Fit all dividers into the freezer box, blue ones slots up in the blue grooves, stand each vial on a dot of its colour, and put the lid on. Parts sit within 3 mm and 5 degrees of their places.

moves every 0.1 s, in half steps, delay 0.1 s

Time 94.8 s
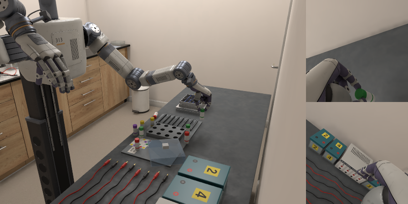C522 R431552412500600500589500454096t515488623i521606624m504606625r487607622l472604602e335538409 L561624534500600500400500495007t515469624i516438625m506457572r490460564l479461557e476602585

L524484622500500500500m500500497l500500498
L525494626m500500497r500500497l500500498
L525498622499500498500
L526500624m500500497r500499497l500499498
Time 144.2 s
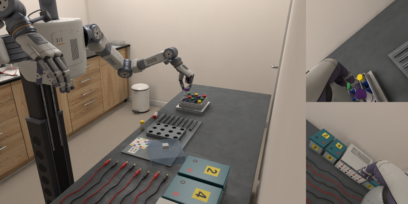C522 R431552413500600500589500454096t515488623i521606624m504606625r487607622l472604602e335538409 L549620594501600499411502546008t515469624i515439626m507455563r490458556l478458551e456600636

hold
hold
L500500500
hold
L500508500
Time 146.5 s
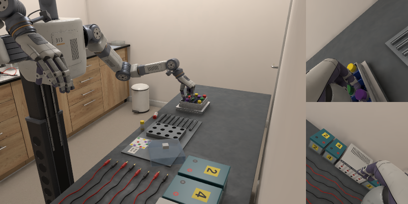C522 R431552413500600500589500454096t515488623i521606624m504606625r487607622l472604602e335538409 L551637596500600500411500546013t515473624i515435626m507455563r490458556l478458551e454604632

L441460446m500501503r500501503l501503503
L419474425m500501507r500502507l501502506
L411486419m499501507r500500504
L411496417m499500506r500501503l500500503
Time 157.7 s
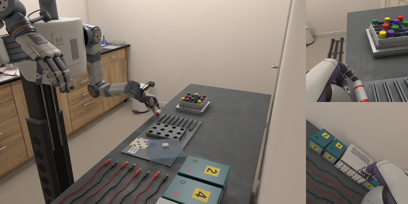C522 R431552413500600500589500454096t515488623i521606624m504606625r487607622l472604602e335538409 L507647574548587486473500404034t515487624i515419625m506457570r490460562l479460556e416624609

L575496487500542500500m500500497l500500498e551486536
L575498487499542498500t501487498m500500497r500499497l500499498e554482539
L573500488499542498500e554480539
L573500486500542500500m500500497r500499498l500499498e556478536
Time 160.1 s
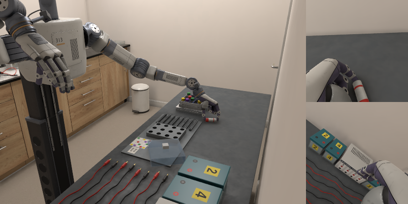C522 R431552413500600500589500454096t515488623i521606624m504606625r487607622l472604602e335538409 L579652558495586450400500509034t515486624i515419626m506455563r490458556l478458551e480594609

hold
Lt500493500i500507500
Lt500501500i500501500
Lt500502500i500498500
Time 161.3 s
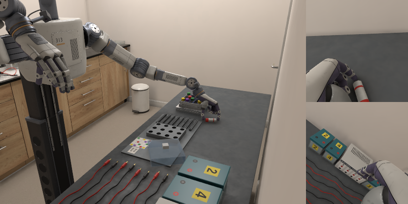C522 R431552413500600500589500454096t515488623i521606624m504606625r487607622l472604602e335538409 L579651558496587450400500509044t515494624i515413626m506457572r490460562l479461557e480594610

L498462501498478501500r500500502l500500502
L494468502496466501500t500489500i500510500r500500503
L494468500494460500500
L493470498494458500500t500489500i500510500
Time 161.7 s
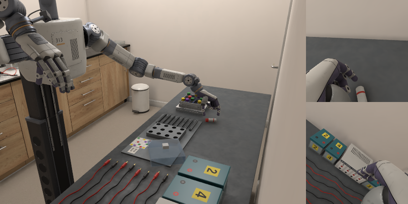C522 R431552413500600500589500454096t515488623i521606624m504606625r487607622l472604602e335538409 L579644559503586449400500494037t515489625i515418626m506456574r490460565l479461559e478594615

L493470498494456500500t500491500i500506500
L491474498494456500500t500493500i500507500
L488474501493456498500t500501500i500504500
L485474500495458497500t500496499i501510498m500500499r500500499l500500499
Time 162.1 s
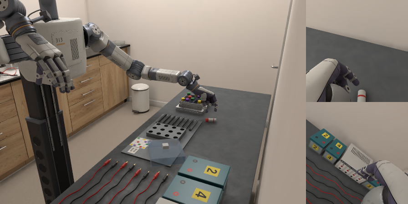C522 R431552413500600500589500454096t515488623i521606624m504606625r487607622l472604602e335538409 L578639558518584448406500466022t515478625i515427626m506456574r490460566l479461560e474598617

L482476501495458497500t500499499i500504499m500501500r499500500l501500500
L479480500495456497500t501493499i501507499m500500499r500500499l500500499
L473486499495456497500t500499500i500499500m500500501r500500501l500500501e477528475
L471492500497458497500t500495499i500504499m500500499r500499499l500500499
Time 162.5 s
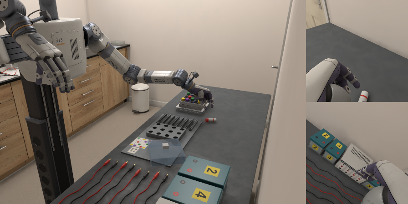C522 R431552413500600500589500454096t515488623i521606624m504606625r487607622l472604602e335538409 L575634559534581453419500441015t515475624i516434625m507457573r490460565l479461559e469604613

L468498498497458497500t499501501i499496501m500500501r500500501l500500501
L471508500497458497500
L472514497496458495500t500503501r500500501
L477520498496458495500
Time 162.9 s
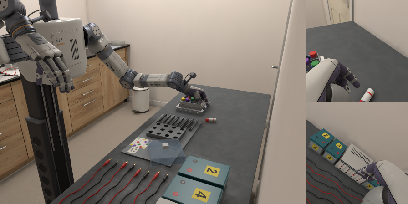C522 R431552413500600500589500454096t515488623i521606624m504606625r487607622l472604602e335538409 L569634559548579462438500421017t515476624i515431626m507457574r490460566l478461560e464609607

L481522497496458495500
L485528498499458496500
L488528495499458496500e499506444
L490530494499458496500
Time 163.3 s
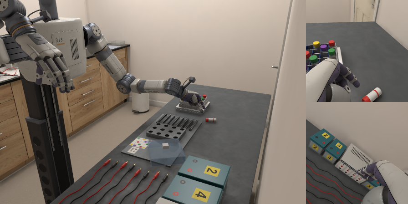C522 R431552413500600500589500454096t515488623i521606624m504606625r487607622l472604602e335538409 L566639559559577476462500408018t515477624i515431626m507456574r490460566l478461560e461613597

L493530496498458494500
L495530497499464496500
L497526497501472496500
L499520498501484498500
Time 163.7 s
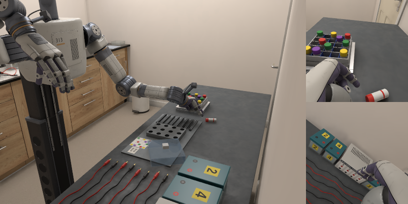C522 R431552413500600500589500454096t515488623i521606624m504606625r487607622l472604602e335538409 L565644559566575491486500401018t515477624i515431626m507456574r490460566l478461560e462613586

hold
hold
hold
L508508498
L517518495
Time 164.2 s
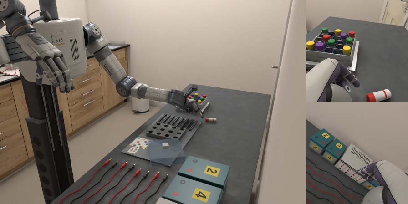C522 R431552413500600500589500454096t515488623i521606624m504606625r487607622l472604602e335538409 L565646559567574494491500400018t515477624i515431626m507456574r490460566l478461560e462613583

L529530492498500501500
L533536493t500494500i500506500
L529532494
L520524499t500494500i500507500
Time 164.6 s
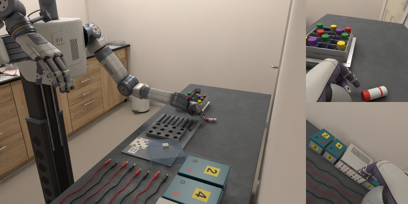C522 R431552413500600500589500454096t515488623i521606624m504606625r487607622l472604602e335538409 L570651558567574494491500400017t515476624i515431626m507456574r490460566l478461560e466610579

Lt500495500i501507500
Lt500496500i501507500
L500500500t500498499i501504499
L502498499t500493498i501508497m500500498r500500498l501500498
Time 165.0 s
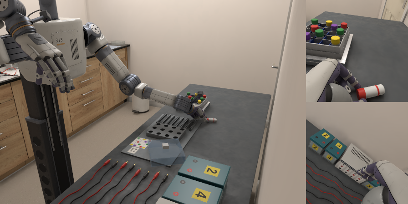C522 R431552413500600500589500454096t515488623i521606624m504606625r487607622l472604602e335538409 L572654558567574494491500400008t515471625i515438627m507456574r490460566l478461560e468608577

L502484499t501494498i501506497m500500497r500500497l501500497
L502464499501502502500t501491498i501507498
L502450501502508514500m500500497r500500497l500500497
L502446501505516526500m500500497r500500497
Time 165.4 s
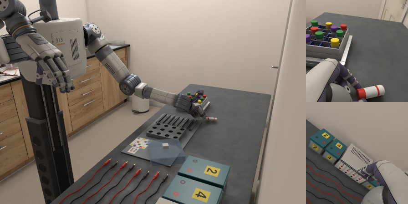C522 R431552413500600500589500454096t515488623i521606624m504606625r487607622l472604602e335538409 L572651557566575494491500400008t515471624i516439625m507456572r490460564l479461557e468608578

L504446501505520534500
L504450501508522535500t501493498m500500497r500499498l500499498e530476512
L507450502508522535500
L507450502510524535500
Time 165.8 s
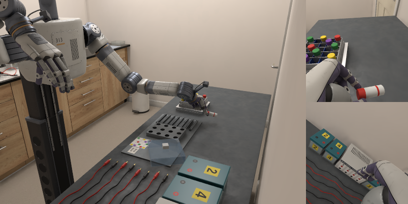C522 R431552413500600500589500454096t515488623i521606624m504606625r487607622l472604602e335538409 L572641557550586489480500402008t515470624i516438626m507456569r490460561l479461555e471606580

L505450503510524535500m500500498r500499498l500499499
L504452505512522534500
L503454510513522534500
L501456512516522535500
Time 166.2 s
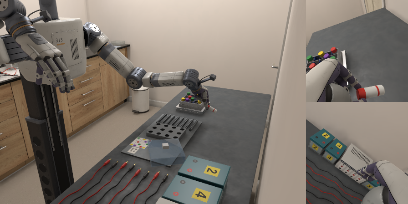C522 R431552413500600500589500454096t515488623i521606624m504606625r487607622l472604602e335538409 L572632558528595489465500406008t515470624i516439626m507456566r490459559l478459554e478599580

L499458519518522534500
L498462523517522533500
L496468530517522531500
L493474535519524530500
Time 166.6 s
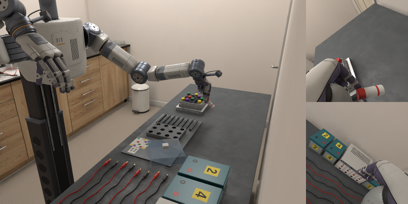C522 R431552413500600500589500454096t515488623i521606624m504606625r487607622l472604602e335538409 L571625562505600497452500412008t515470624i516439626m507456566r490458559l478459553e484591580

L492482538521524530500
L490488538523522529500
L490494540523522529500
L490496540525522528500
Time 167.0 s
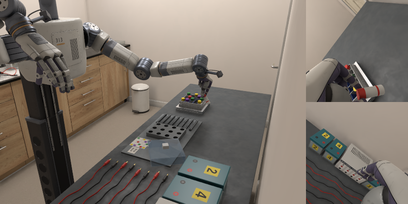C522 R431552413500600500589500454096t515488623i521606624m504606625r487607622l472604602e335538409 L569621569486598511439500421008t515470624i516439626m507456566r490458559l478459553e488587582

L488502541524522527500
L488502541526522526500
L488504541527522524500
L488504539527524524500
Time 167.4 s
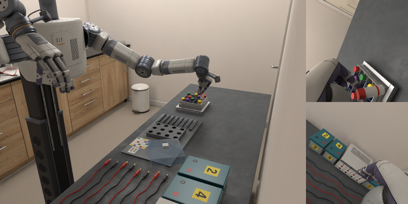C522 R431552413500600500589500454096t515488623i521606624m504606625r487607622l472604602e335538409 L566620578471591529428500430008t515470624i516439626m507456566r490458559l478459553e489585585

L486506539529522523500
L486508539529522521500
L489512534523518516500
L491514527515512510500
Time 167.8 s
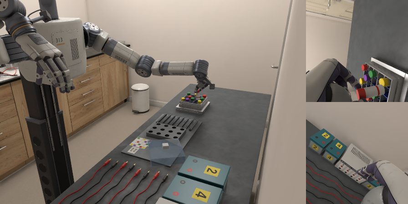C522 R431552413500600500589500454096t515488623i521606624m504606625r487607622l472604602e335538409 L564621586464579550419500442008t515470624i516439626m507456566r490458559l478459553e489586589

L496508516
L497504505502502501500
hold
hold
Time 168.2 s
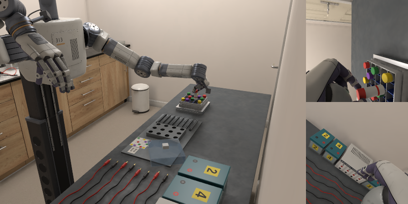C522 R431552413500600500589500454096t515488623i521606624m504606625r487607622l472604602e335538409 L562622590463573557416500446008t515470624i516439626m507456566r490458559l478459553e488587591

hold
L500504500508500500500
L500510500515502500500
L499516498513502501500
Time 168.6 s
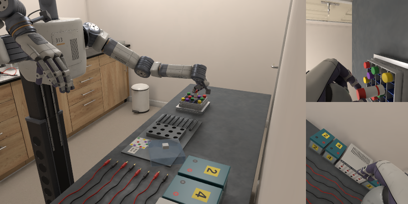C522 R431552413500600500589500454096t515488623i521606624m504606625r487607622l472604602e335538409 L562623590463571560416501446008t515470624i516439626m507456566r490458559l478459553e488587591

L499518498
L500522500
L500526500
L500528500
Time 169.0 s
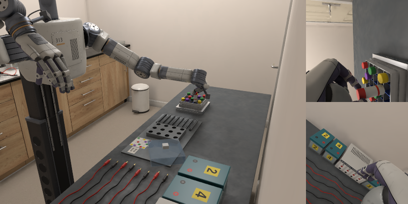C522 R431552413500600500589500454096t515488623i521606624m504606625r487607622l472604602e335538409 L562626590464569563415503447008t515470624i516439626m507456566r490458559l478459553e488588589

L500526500
L500518500
hold
hold
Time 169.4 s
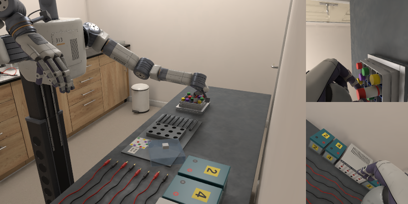C522 R431552413500600500589500454096t515488623i521606624m504606625r487607622l472604602e335538409 L562630590464569563415503447008t516470624i516439626m507456566r490458559l478459553e487588587

hold
L500518500
L500534500
L500542500
L500532500
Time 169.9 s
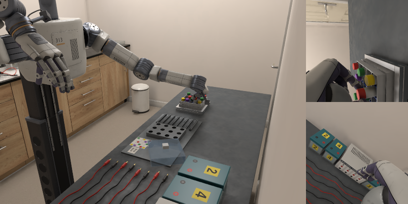C522 R431552413500600500589500454096t515488623i521606624m504606625r487607622l472604602e335538409 L562634590463569563415503447008t516470624i516439626m507456566r490458559l478459553e487589586

L499522498
L499512498t501495499i500506499
L500506500t500498500i500502500
Lt500501500i500499500
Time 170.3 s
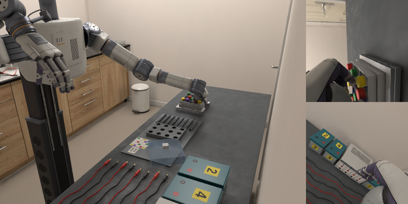C522 R431552413500600500589500454096t515488623i521606624m504606625r487607622l472604602e335538409 L562638589464569563415503447008t515470624i515438626m507456566r490458559l478459553e486589584

L501500502t500503500i500497500
L500496500t500505500i500495500
L500478500
L495464491498502499500t500503500i500495499m500500502r500500502l500500502
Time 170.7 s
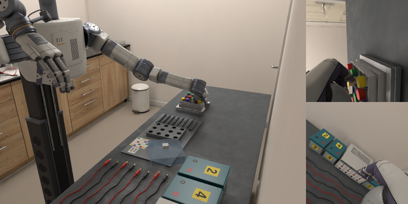C522 R431552413500600500589500454096t515488623i521606624m504606625r487607622l472604602e335538409 L562638590464569563415503447014t515474624i515434626m507456566r490458559l478459553e486589585

L481456462491506496500t500506500i500492499r500500503l500501504e495510528
L464462429485510492500t500505500r500500504
L453472405483512490500m499500506r499500503l500500502
L448484394481510491500l500500502
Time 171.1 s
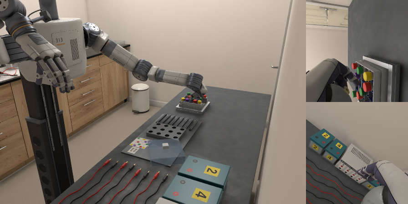C522 R431552413500600500589500454096t515488623i521606624m504606625r487607622l472604602e335538409 L558631581469574560413503451023t515479624i515427625m507456568r490459562l478460557e485591589

L447492390479510493500m500500505r500500502
L447496390479512493500m500500502
L447498392479512491500r500500502
L447498392479512491500m500500501r500501501l501501501
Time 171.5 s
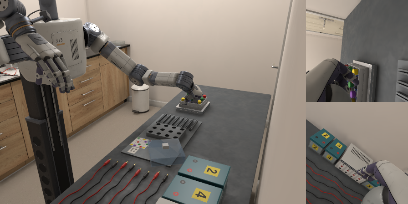C522 R431552413500600500589500454096t515488623i521606624m504606625r487607622l472604602e335538409 L549629560478583551409502458024t515480624i515426625m506456573r490459564l478460559e481597585

L448498394479512493500r500501501e477516463
L448498394479512493500r500501501e479514460
L447500392478512494500
L449500392478512494500
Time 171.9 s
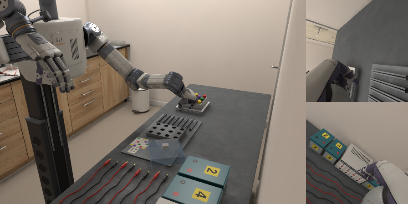C522 R431552413500600500589500454096t515488623i521606624m504606625r487607622l472604602e335537409 L539629539487590541406502465024t515480624i515426625m506457574r490460566l479461559e476601578

L449498392478512496500
L447498392478512496500
L448500394478512496500
L448500394478512496500
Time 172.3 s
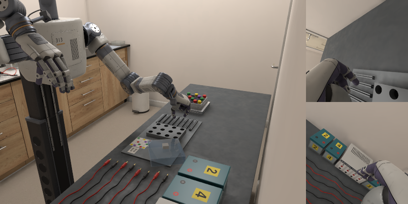C522 R431552413500600500589500454096t515488623i521606624m504606625r487607622l472604602e335538409 L530629518493596528404501472024t515480624i515426625m506456574r490460566l479461559e471604569

L449498392478512496500e475502453
L449498392478512496500e484494459
L449500392476512496500e502484468
L450502396477512498500e514476475
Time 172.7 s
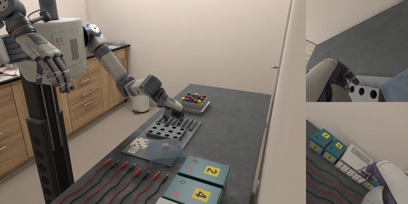C522 R431552413500600500589500454096t515488623i521606624m504606625r487607622l472604602e335538409 L521629497497599515402501480024t515480624i515426625m506456574r490460566l479461559e466604560

L455506405479512498500e519472478
L461510419483510498500e515474479
L471514442487506499500e510480485
L482514464492504500500e506488490
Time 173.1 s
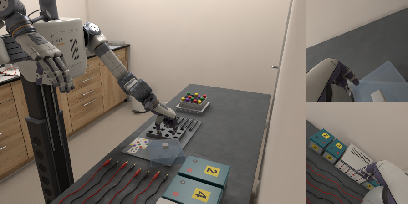C522 R431552413500600500589500454096t515488623i521606624m504606625r487607622l472604602e335538409 L513631479500600502401500487024t515480624i515426625m506456574r490460566l479461559e468599555

L491510484
hold
hold
hold
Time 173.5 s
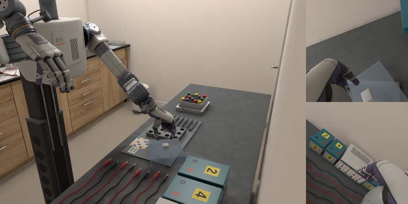C522 R431552413500600500589500454096t515488623i521606624m504606625r487607622l472604602e335537409 L511632475500600500401500488024t515480624i515426625m506456574r490460566l479461559e469598553

hold
L502530501e510496507
L505556503502502499500t500496500i500504500e509500510
L505558505t500495499m500500499e505502509
L502534501t500497500m499500500
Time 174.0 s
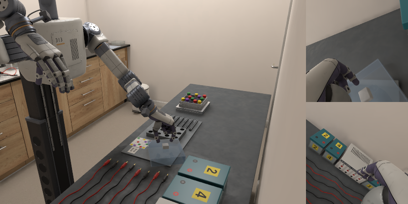C522 R431552413500600500589500454096t515488623i521606624m504606625r487607622l472604602e335538409 L511637476500600500401500488023t515480624i515426625m506456574r490460566l479461559e470597555

L500514500t500496499i500504499m500500499
Lt500502500i499500500m500500501
L500500500t500497499i500505499m501500500r500500499
Lt500498501i500503501m500500501r500500501
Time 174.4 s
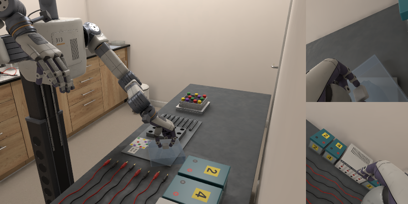C522 R431552413500600500589500454096t515488623i521606624m504606625r487607622l472604602e335538409 L512642476500600501401500489017t515475624i515430625m506457574r490460566l479461559e470598555

Li500504500r500500501
Lt500497501i500503501r500500501
Lt500495500i500505500
Lt500494500i500505500
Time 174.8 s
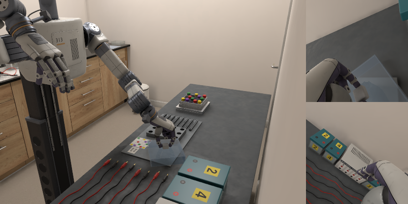C522 R431552413500600500589500454096t515488623i521606624m504606625r487607622l472604602e335538409 L512642476500600501401500489013t515474625i515434626m506457574r490460566l479461559e470598555

Lt500496499i500504499r500500499
Lt500492497i501509497m500500498r500500498l500500498
Lt501487496i502513496m500500497r500500497
L500498500i502513496m500500497r500500497l501500497
L500480500t501486496i502513496m500500497r500500497
L501458502m500500497r500500497l501499497
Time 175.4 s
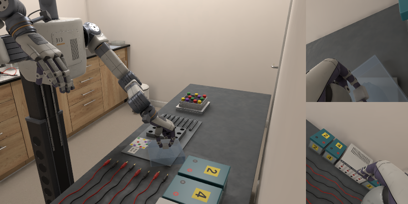C522 R431552413500600500589500454096t515488623i521606624m504606625r487607622l472604602e335538409 L512642476500600501401500489011t515472624i515436625m506457572r490460564l479461557e470598555

L505426509500504500500m500500497r500500497
L508404523500510500500m500500497r500500497l500500498
L520404550500514500500m500500497r500500497l500500498
L532420576500514500500e546490575
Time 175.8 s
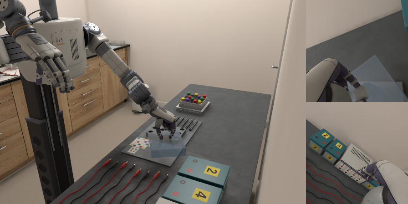C522 R431552412500600500589500454096t515488623i521606624m504606625r487607622l472604602e335538409 L512630478500600501400500491010t515471624i515436625m506456568r490460560l479460554e473596557

L540450601500514500500t501487497m500500497r500499498l500499498e544496598
L545472610501514502500
L546492614501514502500
L546496614500514500500m500499498r500499499l500499499
